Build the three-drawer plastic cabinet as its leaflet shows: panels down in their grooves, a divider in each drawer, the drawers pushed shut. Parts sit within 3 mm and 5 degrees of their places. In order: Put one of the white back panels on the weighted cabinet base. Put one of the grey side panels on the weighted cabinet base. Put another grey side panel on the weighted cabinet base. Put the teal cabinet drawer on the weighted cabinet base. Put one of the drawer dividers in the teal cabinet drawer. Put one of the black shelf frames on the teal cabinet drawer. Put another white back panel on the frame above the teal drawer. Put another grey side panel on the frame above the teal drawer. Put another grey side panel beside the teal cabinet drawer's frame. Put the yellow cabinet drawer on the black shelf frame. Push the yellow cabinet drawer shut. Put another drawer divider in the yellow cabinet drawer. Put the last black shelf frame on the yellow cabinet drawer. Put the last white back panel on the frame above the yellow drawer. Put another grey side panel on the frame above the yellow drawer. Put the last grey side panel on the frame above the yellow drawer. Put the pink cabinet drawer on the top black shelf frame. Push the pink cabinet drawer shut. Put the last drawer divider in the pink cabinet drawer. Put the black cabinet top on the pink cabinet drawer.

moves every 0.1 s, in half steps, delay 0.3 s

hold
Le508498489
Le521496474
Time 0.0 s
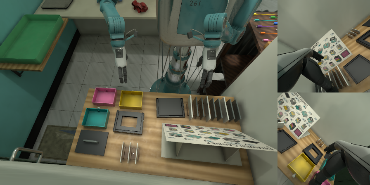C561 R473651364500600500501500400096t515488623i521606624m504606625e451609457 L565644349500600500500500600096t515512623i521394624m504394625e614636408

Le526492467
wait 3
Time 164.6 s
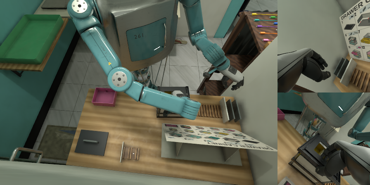C561 R537679328499600500503500600032t515522624i521568625m504568625e476617328 L608667346524597492416525548016t515469624i521438625m504438625e579655429

R500508500e503496501
R500506500e503496501
R500504500e503498501
R500506500e503500501
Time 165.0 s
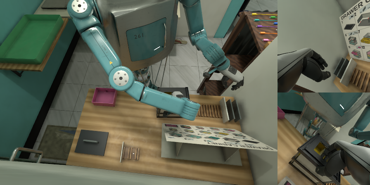C561 R537682328499600500503500600032t515522624i521568625m504568625e477617329 L608667346524597492416525548016t515469624i521438625m504438625e579655429

R500506500
R500506500
R500506500
R500506500
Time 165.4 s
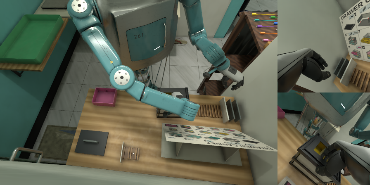C561 R537683328499600500503500600032t515522624i521568625m504568625e478617329 L608667346524597492416525548016t515469624i521438625m504438625e579655429

R500504500
hold
hold
Rt500506499i500497500m500498500
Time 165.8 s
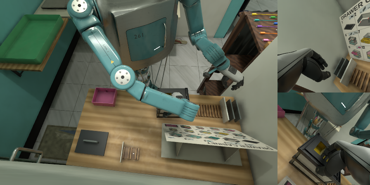C561 R537684328499600500503500600032t515522624i521568625m504568625e478617329 L608667346524597492416525548016t515469624i521438625m504438625e579655429

Rt499500500i500500501m500499500
Rt500499500i500501500m500501500
Rt500498500i500502500m500502500
Rt500498500i500502499m500503500
Rt500497500i500503500m500503500
Rt500495500i500507500m500507500
Rt500496500i500507500
Rt500498500m500505500
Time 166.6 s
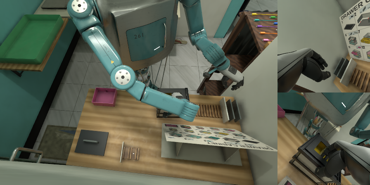C561 R537684328499600500503500600037t515519624i521571625m504571625e479617329 L608667346524597492416525548016t515469624i521438625m504438625e579655429

hold
hold
hold
hold
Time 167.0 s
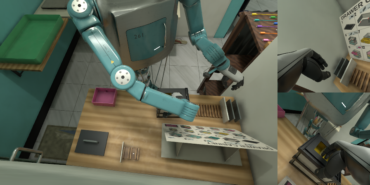C561 R537684328499600500503500600048t515515624i521578625m504578625e479617330 L608667346524597492416525548016t515469624i521438625m504438625e579655429

hold
R500488500 L505518491499498498500
R498476501 L507534481498492496500
R498468501 L506544471497484495500
R495464498 L504548462497476493500
R480462496502500499500 L506556462494472492500
R461464497 L509560463494472492500e485498454
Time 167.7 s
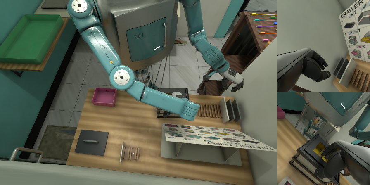C561 R536682328499600500503500600048t515515624i521578625m504578625e477616328 L609670344525596493415526545016t515469624i521438625m504438625e578656428

R434476496503500501500 L513556467493474490500e503490456
R413488495 L519548471493476490500e509486458
R401500497 L519544480494480492500e507486463
R394506500 L515542486494484492500e500490469
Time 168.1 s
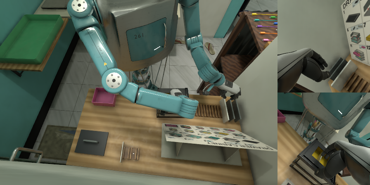C561 R532674328500600500503500600048t515515624i521578625m504578625e470615323 L610682337531595495409532528016t515469624i521438625m504438625e572656419

R391510504 L510540493496490495500
R391512508500502500500e387500497 L505534497497494499500
R390516511e391494504 L500520500
R390518511500500500500 L500508500
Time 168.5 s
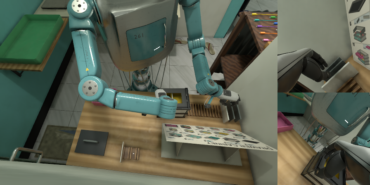C561 R512673327500600501503499600048t515515624i521578625m504578625e448617318 L614692332539592496409539512016t515469624i521438625m504438625e573654410

R392520512
R394520511501502502500
R404514508
R415508508
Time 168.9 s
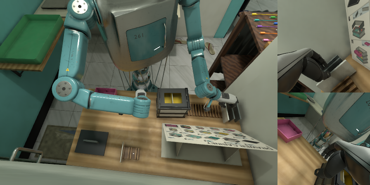C561 R489676330500600500504500600048t515515624i521578625m504578625e425616319 L615696331539592496409539509016t515469624i521438625m504438625e572653409

R436504504
R456502501
R479500501
hold
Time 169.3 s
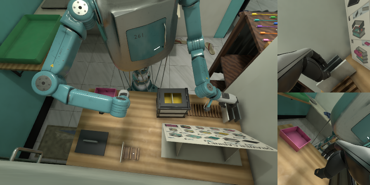C561 R468679332500600500505500600048t515515624i521578625m504578625e406614325 L615697331539592496408539509016t515469624i521438625m504438625e572653409

hold
hold
L500512500
R499500498 L499524498
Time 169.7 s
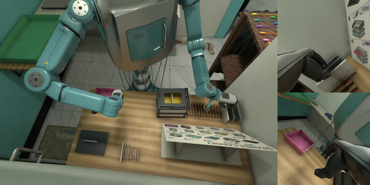C561 R463679332500600500505500600048t515515624i521578625m504578625e401612327 L615697331539592496408539509016t515469624i521438625m504438625e572653409

L499530498
L500528500t500497500i500503500m500503500
L500524500t500495500i500505500m500505500
L499520498t500495500i500505500m500505500
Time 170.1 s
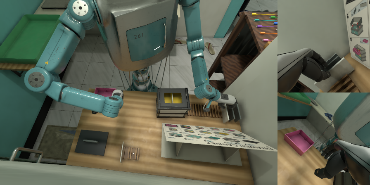C561 R462679332500600500505500600048t515515624i521578625m504578625e401612327 L615700331539592496408539509016t515469624i521438625m504438625e571653408

L497510499501502511500t500495500i500505500m500505500
L496504500501502521500t500495500i500505500m500505500
L496500502503500525500t500499500i500506500m500506500
L494500501502500523500t500497499i500502499m500501499
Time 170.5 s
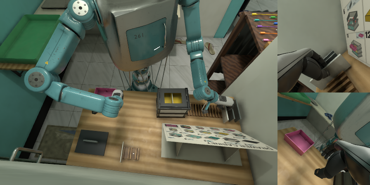C561 R462679332499600500505500600048t515515624i521578625m504578625e401612327 L615705331538592496408538509007t515465624i521442626m504442626e570653407

L496498500501500515500t501491496i499505497m500502498
Lt501484494i499508496m500503497
Lt501484494i499510496m500505497
hold
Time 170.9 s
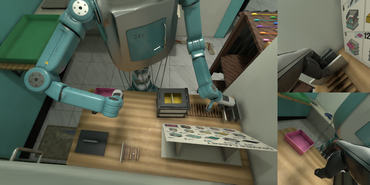C561 R463679332499600500505500600048t515515624i521578625m504578625e401612327 L613705331523597498403523510004t515464625i521445626m504445626e571653408

hold
L496484500e514496502
L491466500e523494507
L482450500503508501500e521496512
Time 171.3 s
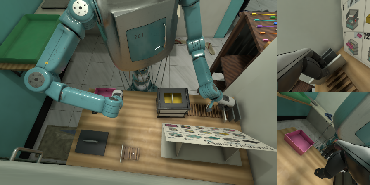C561 R462679332499600500505500600048t515515624i521578625m504578625e401612327 L613705331521598498403522510002t515462624i521445625m504444625e572653408

L471442494504518503500e512502516
L457440490506528504500e501506515
L448442485506532504500
R500500500 L442448481506534504500
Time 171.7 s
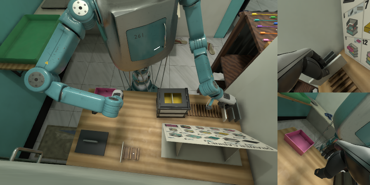C561 R462679332499600500505500600048t515515624i521578625m504578625e401612327 L610697331521598497403521515002t515462624i521445625m504445625e575652409

L439454480505536502500
L437460479504536503500
L437462479504536505500
L437464479504536505500
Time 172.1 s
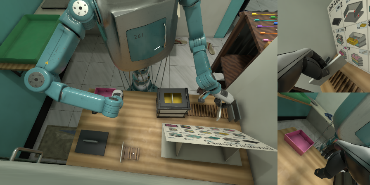C561 R462679332499600500505500600048t515515624i521578625m504578625e401612327 L599685328518598497409518538002t515462624i521445625m504445625e575653411

L437464479504536503500
L437466479503534501500e504492485
L435468480503534501500
L434470483504536503500e507490483
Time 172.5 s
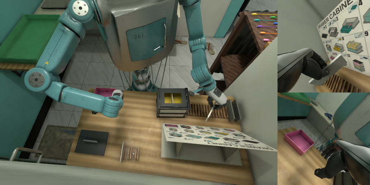C561 R463680332499600500505500600048t515515624i521578625m504578625e401612327 L585678324515599495422515561002t515462624i521445625m504445625e575653410

L433470486502536504500e509488482
L436470491504536503500
L436472496504536503500
L433472499504536503500
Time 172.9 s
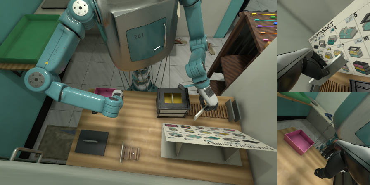C561 R462680332499600500505500600048t515515624i521578625m504578625e401612327 L571671320513599494440513579002t515462624i521445625m504445625e576651407

L435472503504534505500
L435474509506534504500e514484478
L434478514508534503500e520480477
L437484517508534503500
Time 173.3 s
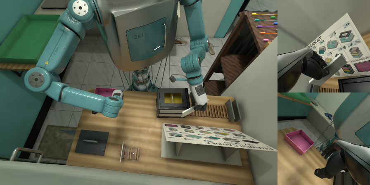C561 R463680332499600500505500600048t515515624i521578625m504578625e401612327 L557665319510599493463510592002t515462624i521445625m504445625e576650404

L440490518506534504500
L451504517506530504500
L464516513505524502500
L479526508505518502500
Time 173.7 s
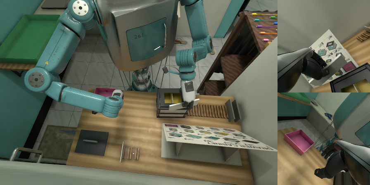C561 R463679332499600500505500600048t515515624i521578625m504578625e401612327 L543661322507600496487504599002t515462624i521445625m504445625e577647399

L491530504503510501500
L498520501501504502500
hold
hold
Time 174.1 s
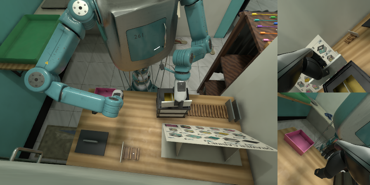C561 R463680332499600500505500600048t515515624i521578625m504578625e401612327 L536664325505600499503501600002t515462624i521445625m504445625e577647400

L500500500
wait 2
L500502500498502501500
L501508502496502502500
L502510504497502504500
L501512502
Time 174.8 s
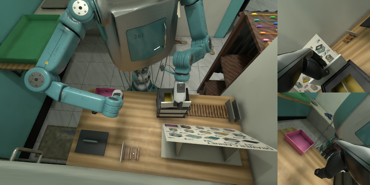C561 R463679332499600500505500600048t515515624i521578625m504578625e401612327 L536666325504600499504501600002t515462624i521445625m504445625e577648401

L498510501500500500500
L496508500
L496504500500500500500
L500504500500500504500
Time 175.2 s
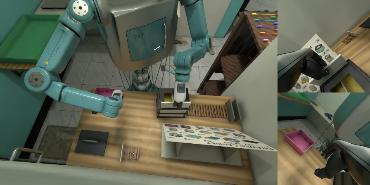C561 R463679332499600500505500600048t515515624i521578625m504578625e401612327 L536668325503600498505502600002t515462624i521445625m504445625e578649404

L504506500499500507500
L506508499501500506500
L504508500500500504500t501486495i499511495
L503506501
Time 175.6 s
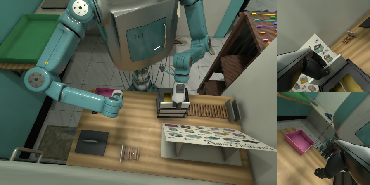C561 R462679332499600500505500600048t515515624i521578625m504578625e401612327 L536669325502600498505502600002t515462624i521445625m504445625e577649404

L502504499
hold
hold
L500502500
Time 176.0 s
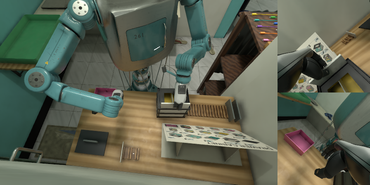C561 R463680332499600500505500600048t515515624i521578625m504578625e401612327 L537671325498600498505503600002t515462624i520445625m504445625e578650406

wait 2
Lt500492498i500506498m500503499
Lt500499500i500501500m500501500
Lt500501500i500499500m500499500
Lt500501500i500498500m500498500
Lt500502500i500498500m500497500
Lt500502500i500497500m500497500
Lt500504500i500497500m500496500
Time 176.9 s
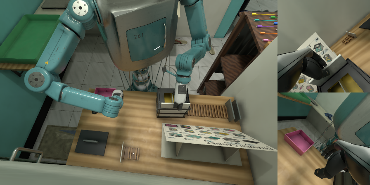C561 R462680332499600500505500600048t515515624i521578625m504578625e401612327 L537671325498600497505503600005t515464624i520444625m504444625e578650406

Li500496500
Lm500497500
Li501498500
Lt501501500i501499500
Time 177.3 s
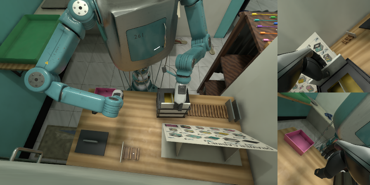C561 R463679332499600500505500600048t515515624i521578625m504578625e401612327 L537671325498600498505503600011t514467624i520441625m504440625e578650406

hold
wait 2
L500488500
L500478500
L500470500
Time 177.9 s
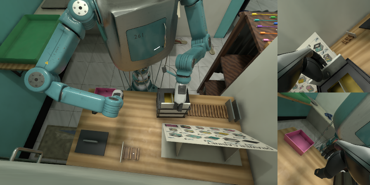C561 R463679332499600500505500600048t515515624i521578625m504578625e401612327 L537671325498600497505503600016t515469624i521438625m504438625e578650406

L501468502
L507462501500494500500
L518460500499484498500
L535468503496476495500
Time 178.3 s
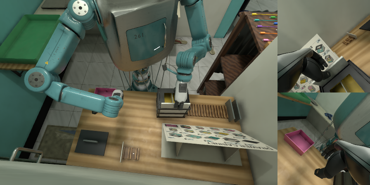C561 R463679332499600500505500600048t515515624i521578625m504578625e401612327 L537666325498600497505503600016t515469624i521438625m504438625e579649404

L549480505495472494500
L563496507495468494500
L571508505493464495500
L576516506493464495500e522504532
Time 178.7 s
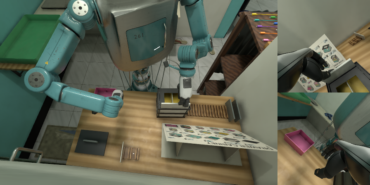C561 R462680332500600500505500600048t515515624i521578625m504578625e401612327 L542659326501600495492505600016t515469624i521438625m504438625e579648402

L578522505493464495500e522502532
L580528506494464492500
L580532506494464492500
L579536506492464493500
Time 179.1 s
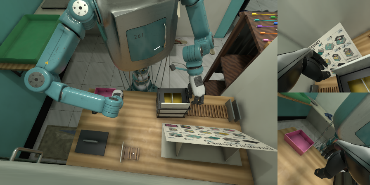C561 R462680332500600500505500600048t515515624i521578625m504578625e401612327 L557661327506599491468510594016t515469624i521438625m504438625e582648407

L578538505492464493500
L578540505492464493500
L578542505492464493500
L578542505492464493500e502502513
